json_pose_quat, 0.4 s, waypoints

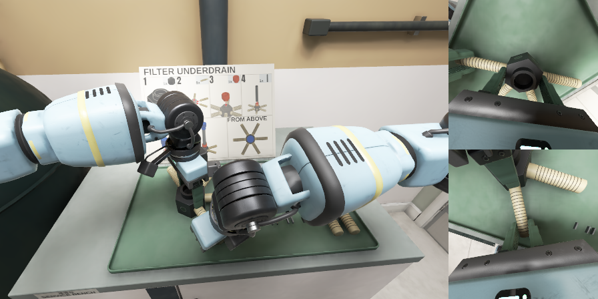R 449 -15 35, 32 17 -93, 48 -87 1, 21. L 551 40 55, 0 0 -100, 88 48 0, 68. Base. Head -6 37. Camera 213 -9 431, 80 -8 -60, -10 -100 0
{"right": {"position": [0.449, -0.015, 0.035], "rotation": [0.041, -0.952, -0.247, -0.177], "gripper": 0.021}, "left": {"position": [0.551, 0.040, 0.055], "rotation": [0.001, -0.509, -0.861, -0.001], "gripper": 0.068}, "base": [0.000, 0.000, 0.000], "head": [-0.099, 0.641]}

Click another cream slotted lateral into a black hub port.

{"right": {"position": [0.448, -0.016, 0.036], "rotation": [0.041, -0.953, -0.240, -0.180], "gripper": 0.036}, "left": {"position": [0.552, 0.041, 0.054], "rotation": [0.001, -0.508, -0.861, 0.001], "gripper": 0.057}}
